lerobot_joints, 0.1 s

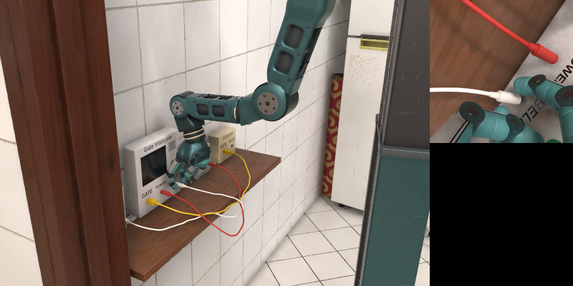R joints 14 9 77 0 -105 1, 435 -86 47, 35 -9 -93, 90 -23 36, 35, tips 0 30 107, 20 12 152, -21 12 152. Torso joints 795. Base. Camera 11 959 611, 28 -89 -36, -96 -29 -1
{"j1.pos": 13.6, "j2.pos": 9.2, "j3.pos": 77.3, "j4.pos": 0.3, "j5.pos": -105.5, "j6.pos": 0.8, "grip.pos": 23, "thumb_x.pos": 0.0, "thumb_y.pos": 29.7, "thumb_z.pos": 106.7, "index_x.pos": 20.4, "index_y.pos": 11.8, "index_z.pos": 152.2, "middle_x.pos": -20.5, "middle_y.pos": 11.9, "middle_z.pos": 152.4, "t1.pos": 795.3, "forward.pos": 0.0, "left.pos": 0.0, "turn_left.pos": 0.0}

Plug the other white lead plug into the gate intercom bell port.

{"j1.pos": 13.5, "j2.pos": 8.7, "j3.pos": 78.0, "j4.pos": 0.2, "j5.pos": -105.2, "j6.pos": 0.8, "grip.pos": 24, "thumb_x.pos": 0.0, "thumb_y.pos": 29.6, "thumb_z.pos": 106.0, "index_x.pos": 20.8, "index_y.pos": 12.2, "index_z.pos": 152.1, "middle_x.pos": -20.7, "middle_y.pos": 11.9, "middle_z.pos": 152.3, "t1.pos": 795.3, "forward.pos": 0.0, "left.pos": 0.0, "turn_left.pos": 0.0}
